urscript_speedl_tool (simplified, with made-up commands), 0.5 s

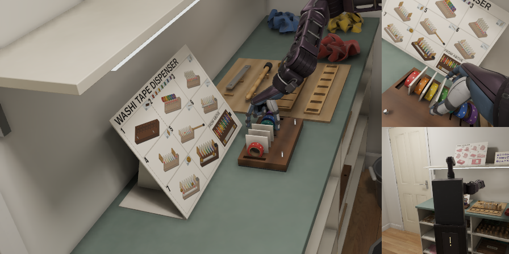R 100 716 1110, -10 97 -23, -92 -1 38, 49, tips 13 -3 104, 13 80 105, 6 37 54, -9 35 47, -18 35 43. Base. Camera 785, -7 53 85, 99 14 0

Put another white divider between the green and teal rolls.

speedl(in_tool([-0.191, -0.003, -0.065, 0.00, 0.00, 0.02]), a=5)
rq_move(70)
set_thumb([0.000, 0.003, 0.000])
set_index([0.000, 0.000, 0.000])
set_middle([0.000, 0.000, 0.008])
set_ring([0.000, 0.002, 0.010])
set_little([0.002, -0.002, 0.011])
set_base([0.000, 0.000, 0.000])
